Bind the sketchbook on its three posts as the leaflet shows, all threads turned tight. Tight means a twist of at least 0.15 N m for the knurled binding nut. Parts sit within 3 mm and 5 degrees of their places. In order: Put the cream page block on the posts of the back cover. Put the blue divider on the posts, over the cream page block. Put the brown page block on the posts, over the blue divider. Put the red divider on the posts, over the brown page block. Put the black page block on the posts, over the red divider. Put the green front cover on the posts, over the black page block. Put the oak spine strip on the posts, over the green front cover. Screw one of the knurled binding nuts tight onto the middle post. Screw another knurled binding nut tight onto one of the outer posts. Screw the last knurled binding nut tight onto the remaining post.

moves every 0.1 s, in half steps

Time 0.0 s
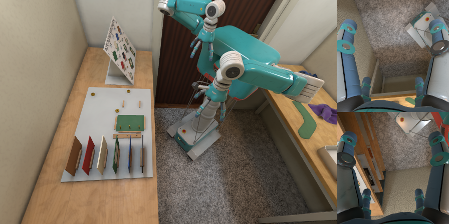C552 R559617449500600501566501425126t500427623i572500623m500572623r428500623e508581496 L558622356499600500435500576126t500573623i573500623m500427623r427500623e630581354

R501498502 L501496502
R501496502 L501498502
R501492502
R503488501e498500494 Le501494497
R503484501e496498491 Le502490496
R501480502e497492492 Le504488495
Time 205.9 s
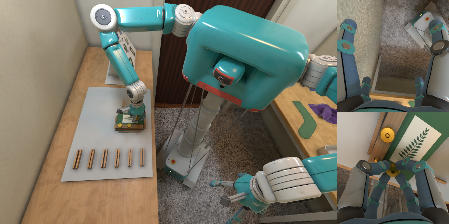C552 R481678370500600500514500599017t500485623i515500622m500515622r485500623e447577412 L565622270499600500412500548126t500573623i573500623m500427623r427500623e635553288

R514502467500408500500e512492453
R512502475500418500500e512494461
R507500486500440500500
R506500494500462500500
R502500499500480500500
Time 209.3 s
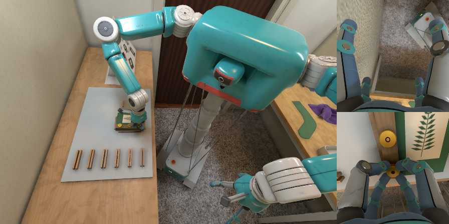C552 R484683364500600500581500558017t500485623i515500622m500515622r485500623e448586410 L565622270499600500412500548126t500573623i573500623m500427623r427500623e635553288

R499500503500616500500
R499498503500618500500
R499498503497618499500
R499500503497618499500
R501498502500618500500e502518513
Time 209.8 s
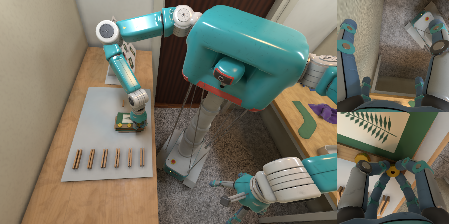C552 R484683364500600500589500454017t500485622i515500622m500516622r485500623e448592415 L565622270499600500412500548126t500573623i573500623m500427623r427500623e635553288

R501498502500618500500
R501500502500618500500
R501500502499618498500
R501500502499618498500
R501498502500616500500e503520515
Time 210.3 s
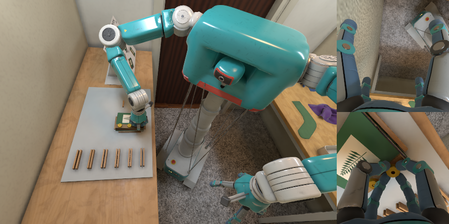C552 R484683364500600500500500400017t500485622i515500622m500515622r485500623e449598420 L565622270499600500412500548126t500573623i573500623m500427623r427500623e635553288

R501498502500616500500
R501500502500618500500
R501500502497618499500
R501500502497618499500e507522514
R501500502500618500500
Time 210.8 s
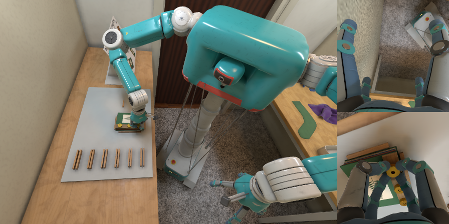C552 R484683364500600500411500454017t500485622i515500622m500515622r485500623e451604424 L565622270499600500412500548126t500573623i573500623m500427623r427500623e635553288

R501500502500618500500
R501500502500618500500
R501500502500618500500t500508496i488500494m499489495r512500494
R499500503500616500500t500503499i496500499m500496499r504500499e513526516
R499500503498608501500t500499500i501500500m500501500r499500500
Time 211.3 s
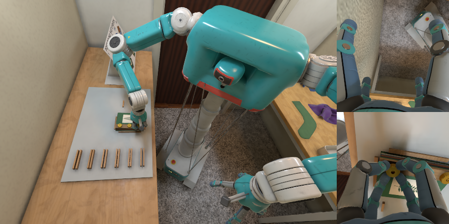C552 R484683364500600500412500548018t500485623i516500623m500516623r485500623e454612428 L565622270499600500412500548126t500573623i573500623m500427623r427500623e635553288

R501500502498570501500t500498500i502500500m500502500r498500500
R501500502500526500500t500497500i503500500m500503500r497500500
Rm500503500r497500500
R501498502i502500500
R501496502500496500500r498500500
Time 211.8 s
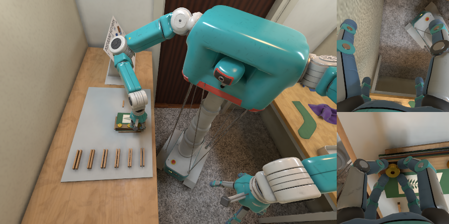C552 R484683364500600500431500572025t500481623i519500623m500519623r481500623e456614429 L565622270499600500412500548126t500573623i573500623m500427623r427500623e635553288

R501494502500476500500t500499500m500501500r498500500
R503492501498450501500t500498500i501500500m500501500
R503492501500422500500i501500500m500501500
R501494502500400500500i501500500m500501500r499500500e485470484
R500496500500388500500
